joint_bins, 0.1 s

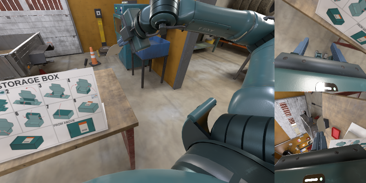R joints 140 70 -114 129 -111 63 -31, 487 -259 361, 86 9 -51, -50 -6 -86, 0. L joints 112 70 -103 142 78 -83 77, 370 242 173, 41 3 -91, 8 -100 0, 70. Torso joints 425. Base. Head -36 40. Camera 98 -50 483, 62 -45 -64, -59 -81 0

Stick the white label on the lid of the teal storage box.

128 127 128 128 128 128 128 0 128 129 128 128 128 128 127 163 128 129 134 127 128 128
